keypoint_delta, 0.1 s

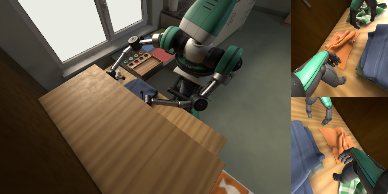R -301 888 626, 2 100 1, -14 1 -99, 47, tips 15 16 125, 21 78 125, 4 78 125, -12 78 121, -28 80 109. L -131 886 459, 0 100 2, 98 0 21, 47, tips 15 -15 124, 21 -78 125, 4 -78 125, -12 -78 122, -28 -80 109. Base. Camera 949, -5 81 58, 100 6 0

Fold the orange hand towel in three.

R500507500497501494498501503t500499500i500500500m500501500r499500500l500500500 L500508499504500500495500498t499501500i500500500m500500500r500500500l500500500 B500500500
